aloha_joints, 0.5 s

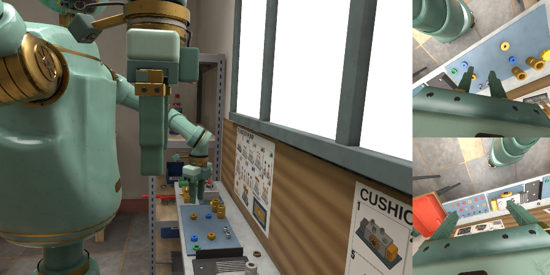R joints 17 137 -17 130 150 -77 40, 276 -401 414, 0 0 -100, 0 100 0, 110. L joints 63 46 -88 113 93 -97 57, 370 190 120, -1 0 -100, 66 75 -1, 35. Torso joints 435. Base. Camera 299 -715 480, 11 98 -16, 99 -10 3
[1.103, 0.794, -1.534, 1.968, 1.623, -1.696, 0.998, 0.32, 0.301, 2.385, -0.297, 2.269, 2.618, -1.336, 0.690, 1.00, 0.435, 0.000, 0.000, 0.000]

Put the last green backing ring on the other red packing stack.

[1.022, 0.473, -1.593, 1.756, 1.493, -1.668, 1.123, 0.32, 0.301, 2.384, -0.297, 2.269, 2.619, -1.336, 0.689, 1.00, 0.435, 0.000, 0.000, 0.000]
